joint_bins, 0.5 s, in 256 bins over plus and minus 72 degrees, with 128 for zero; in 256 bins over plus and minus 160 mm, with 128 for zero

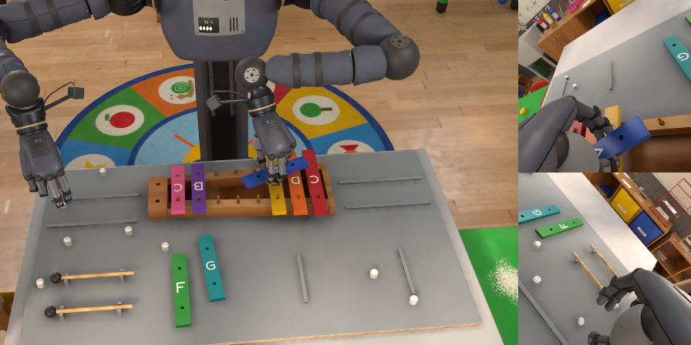R joints 63 73 -58 106 77 -62 12, 545 -345 140, 0 0 -100, 94 34 0, 35, tips 15 22 124, 24 72 125, 7 71 125, -10 41 66, -21 39 59. L joints 87 30 -94 121 51 -102 114, 477 91 100, 0 -1 -100, -91 -42 0, 24, tips 15 -27 124, 24 -66 125, 7 -66 125, -10 -42 56, -22 -42 51. Torso joints 632. Camera 1476 -10 1104, -70 6 -71, 7 100 1

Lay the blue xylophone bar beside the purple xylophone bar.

127 128 129 128 128 128 128 93 128 128 128 128 128 128 128 128 128 128 128 128 128 128 128 148 82 108 74 186 120 199 26 128 128 128 128 128 128 128 128 128 128 128 128 128 128 128 128
